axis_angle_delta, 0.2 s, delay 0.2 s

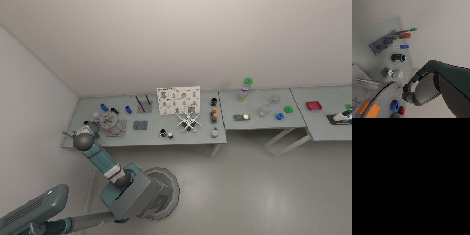R 640 -146 226, 30 -57 -76, 88 47 0, 9, tips 15 31 124, 15 64 125, 7 44 63. Base. Camera -352 -175 1380, 36 -33 -87, -77 -64 -7

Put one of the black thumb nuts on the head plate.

position: -0.1 -0.1 -1.1; rotation: -0.46 0.17 -0.87 0.1; gripper: 0.0; thumb: 0.2 1.5 -0.4; index: 0.2 -1.4 -0.4; middle: 0.0 0.0 0.0
base: 0.0 0.0 0.0
